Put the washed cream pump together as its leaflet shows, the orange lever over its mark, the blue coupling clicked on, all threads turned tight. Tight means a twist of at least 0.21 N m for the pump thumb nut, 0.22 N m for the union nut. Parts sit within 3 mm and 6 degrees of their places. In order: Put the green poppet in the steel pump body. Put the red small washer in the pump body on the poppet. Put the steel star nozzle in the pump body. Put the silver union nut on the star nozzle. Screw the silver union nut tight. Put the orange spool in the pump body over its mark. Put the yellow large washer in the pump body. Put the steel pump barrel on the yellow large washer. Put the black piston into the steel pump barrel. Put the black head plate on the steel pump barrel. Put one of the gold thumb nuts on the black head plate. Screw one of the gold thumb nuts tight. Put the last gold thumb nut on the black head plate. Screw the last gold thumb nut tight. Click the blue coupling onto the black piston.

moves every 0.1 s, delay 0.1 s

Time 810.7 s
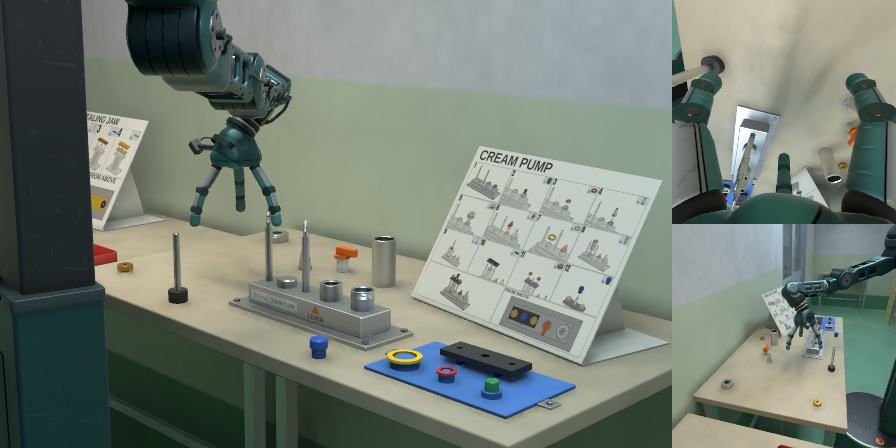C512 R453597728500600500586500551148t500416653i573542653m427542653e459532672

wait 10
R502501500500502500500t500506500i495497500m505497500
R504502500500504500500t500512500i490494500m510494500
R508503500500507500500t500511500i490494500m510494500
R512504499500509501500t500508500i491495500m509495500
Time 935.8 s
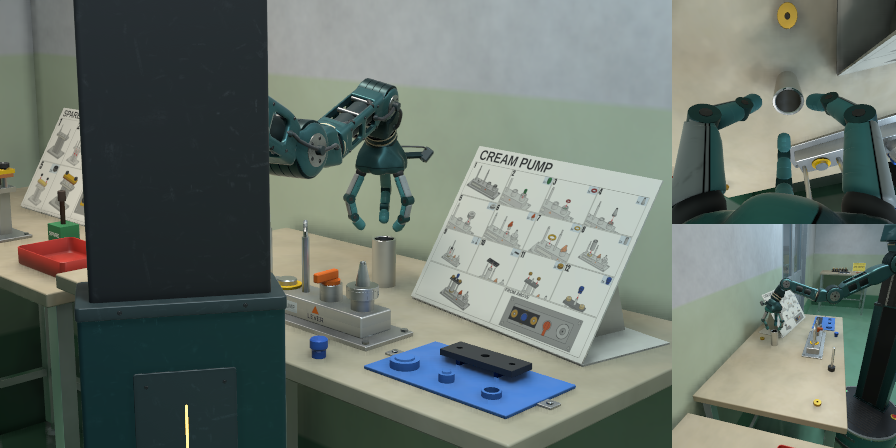C512 R520601730500600500481500402060t500462652i533519652m467519652e482556657

hold
R500499500
hold
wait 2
R502503499
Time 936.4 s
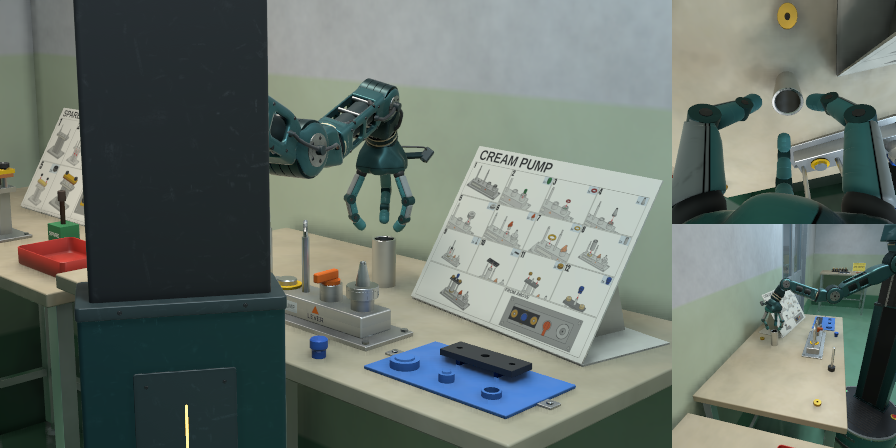C512 R520601730500600500481500402060t500462652i533519652m467519652e482556657

R505507497
R504510497
R502511499
R500516500
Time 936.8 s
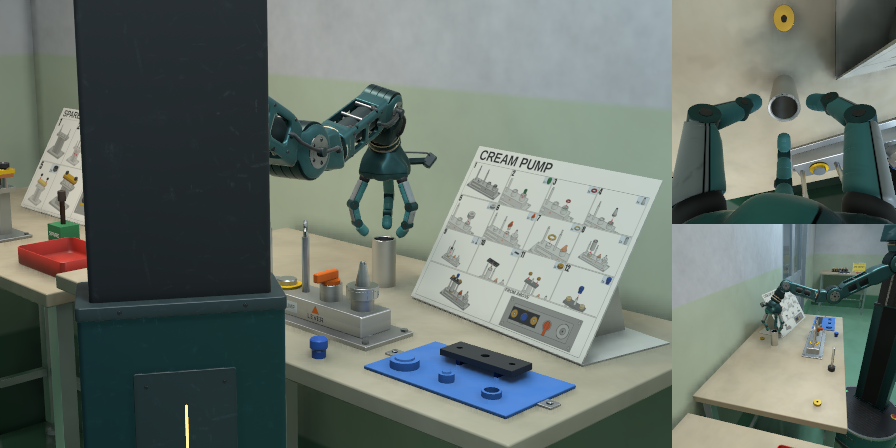C512 R521604729500600500481500402060t500462652i533519652m467519652e483556657

R500520500
R499516500
R500509500
R500504500
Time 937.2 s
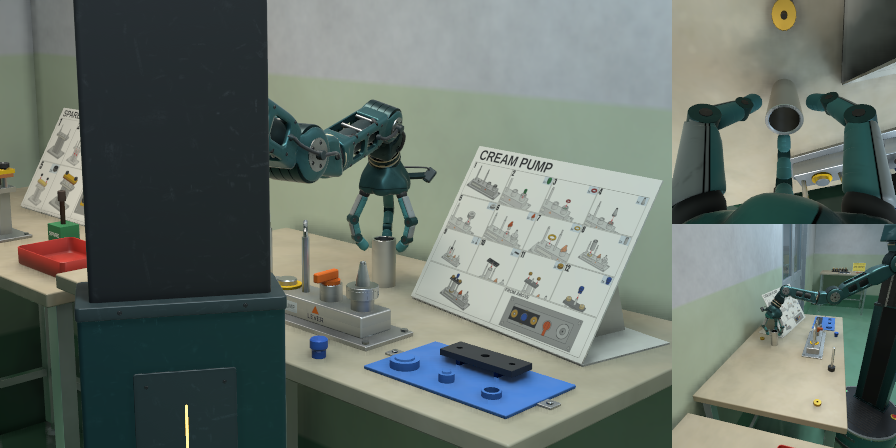C512 R521611729500600500481500402060t500462652i533519652m467519652e483558656

hold
hold
Rt500503500i498499500m502499500
Rt500505500i496498500m504498500
Rt500505500i496498500m504498500
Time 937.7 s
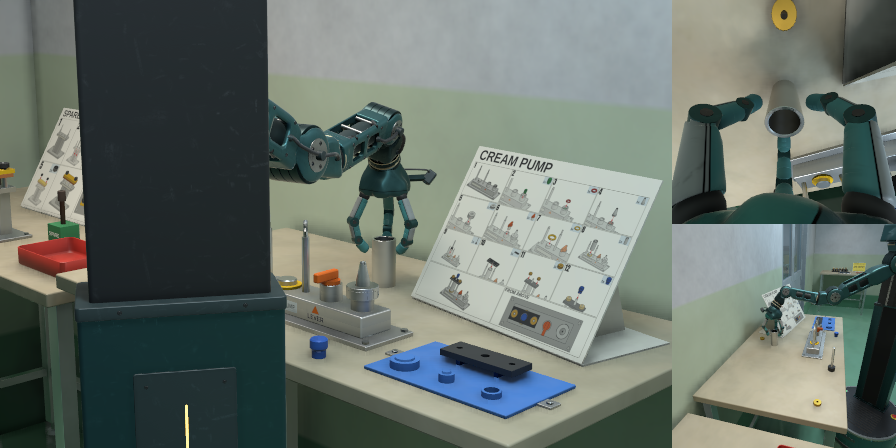C512 R521611729500600500481500402058t500463652i532519652m467519652e483558656

Rt500505500i496498500m504498500
Rt500505500i496498500m504498500
Rt500505500i496498500m504498500
Rt500505500i496498500m504498500
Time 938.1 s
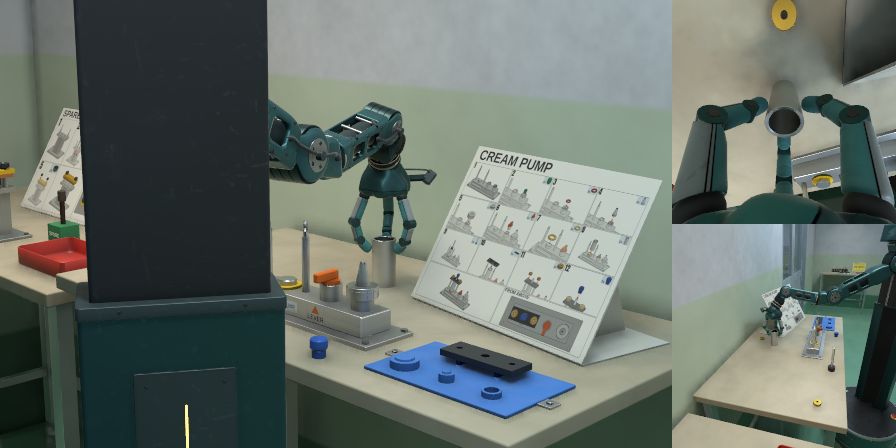C512 R521611729500600500481500402046t500470652i528516652m472516652e482558656

Rt500499500i496498500m504498500
Rt500499500i499500500m504498500
Rt500505499i496498499m504498499
Rt500511497i489494496m510494496
Rt500515495i483490493m516491493
Rt500512496i485492494m514492494
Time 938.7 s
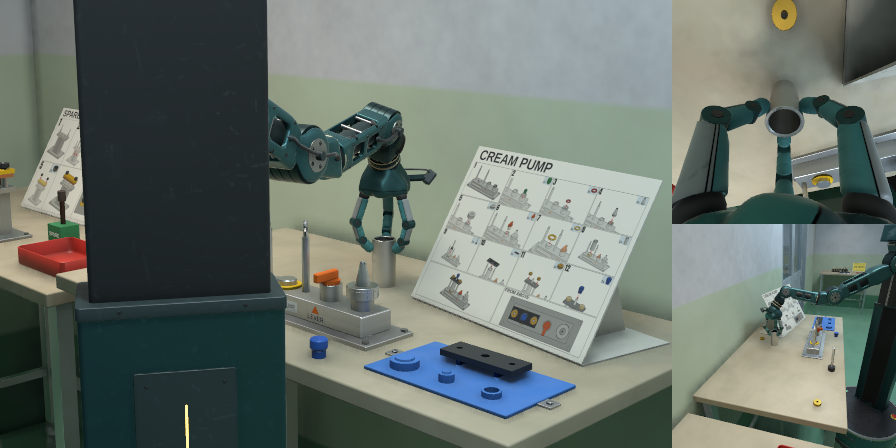C512 R521611729500600500481500402040t500472653i525515653m476514652e482558656

hold
Rm514492494
Rt500512495i485492493
hold
Rt500513495i484491493m515492493
R500496500m516492493e499497500
R500489500e499490500
R500480500i483491493e500483500
R500473500e500479500
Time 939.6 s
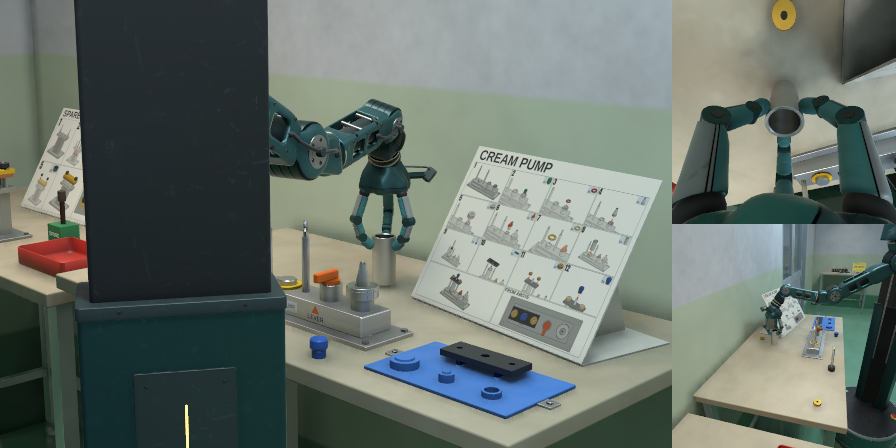C512 R521609729500600500481500402039t500473652i525514652m476514652e482556656

R500472499e500479500
R500475500e500479500
R500478500e500480500
R500480500e499481500
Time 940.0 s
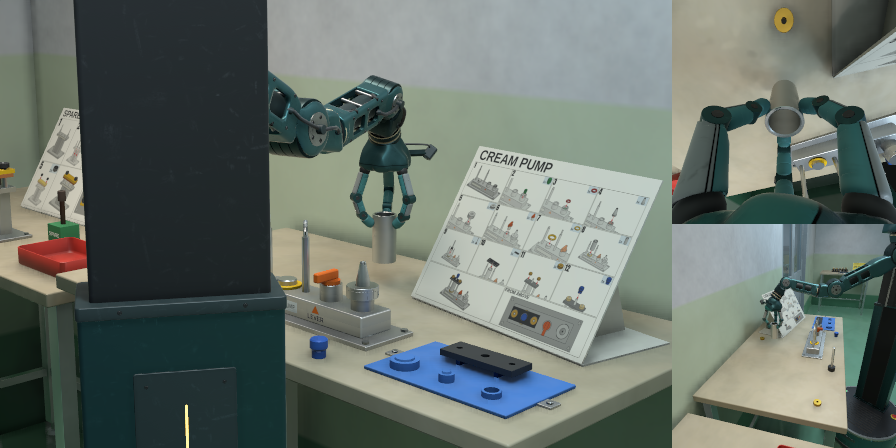C512 R521599729500600500481500402039t500473652i525514652m476514652e483548656

R500479500e499481500
R499479499i483492493m516492493e499481500
R499478499i483492493m516492493e499480500
R499479499i483492493m516492493e499479500
